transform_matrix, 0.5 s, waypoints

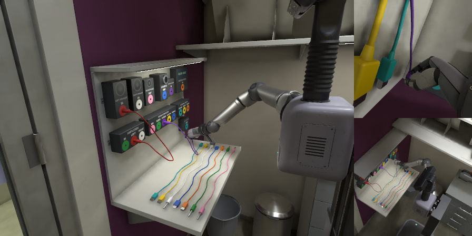R 599 -446 32, 43 -70 -58, 85 52 0, 5, tips 13 28 104, 14 53 105, 6 38 52, -8 35 47. Base. Camera 143 675 534, 42 -86 -30, -90 -43 -4
matrix: -0.302 0.853 0.425 0.599 0.494 0.521 -0.696 -0.446 -0.816 0.000 -0.578 0.032; gripper: 0.005; thumb: 0.013 0.028 0.104; index: 0.014 0.053 0.105; middle: 0.006 0.038 0.052; ring: -0.008 0.035 0.047
base: 0.000 0.000 0.000

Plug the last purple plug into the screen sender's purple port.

matrix: -0.365 0.658 0.658 0.561 0.450 0.744 -0.494 -0.415 -0.815 0.116 -0.568 0.103; gripper: 0.000; thumb: 0.014 0.044 0.099; index: 0.015 0.037 0.099
